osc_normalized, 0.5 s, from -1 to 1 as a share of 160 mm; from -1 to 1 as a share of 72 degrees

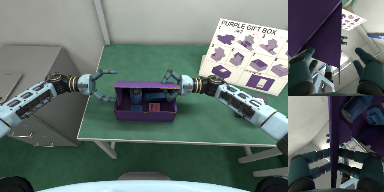R 475 -59 179, 4 100 -3, -71 1 -70, 5, tips 19 -12 106, 19 10 105, -19 9 104, -19 -12 106. L 469 125 181, 1 -100 -8, 72 -5 70, 98, tips 19 54 131, 19 -60 132, -19 -57 131, -19 55 131. Base. Head 0 57. Camera 124 2 640, 54 0 -84, 0 -100 0

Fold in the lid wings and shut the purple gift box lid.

[-0.001, 0.001, 0.005, 0.000, 0.000, 0.000, 1.00, 0.000, 0.000, 0.000, 0.000, -0.007, -0.003, 0.000, -0.006, -0.005, 0.000, 0.010, 0.003, -0.240, -0.119, 0.434, 0.470, 0.119, 0.030, -0.74, 0.000, 0.000, 0.000, 0.000, 0.009, -0.004, 0.000, 0.033, -0.002, 0.000, 0.000, 0.000, 0.000, 0.000, 0.000, 0.000, 0.000]
